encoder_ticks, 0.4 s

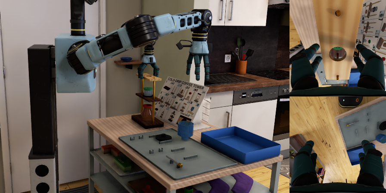R joints 122 40 -109 80 113 -97 -53, 524 -231 1282, 0 0 -100, 0 100 0, 112, tips 19 -66 131, 19 66 131, -19 66 131, -19 -66 131. L joints 83 74 -78 64 -94 94 6, 473 571 1133, 1 0 -100, 97 26 1, 89, tips 19 52 131, 19 -52 131, -19 -52 131, -19 52 131. Torso joints 854. Base. Camera 84 -1536 1509, 17 96 -23, 99 -17 3
3439,2507,811,2961,3336,943,1448,112,19,-66,131,19,66,131,-19,66,131,-19,-66,131,2995,2885,1160,2782,976,3113,2112,89,19,52,131,19,-52,131,-19,-52,131,-19,52,131,854,0,0,2048

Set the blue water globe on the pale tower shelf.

3439,2507,811,2961,3336,943,1448,112,19,-66,131,19,66,131,-19,66,131,-19,-66,131,3044,2876,1181,2772,956,3179,2109,89,19,52,131,19,-53,131,-19,-52,131,-19,53,131,854,0,0,2048
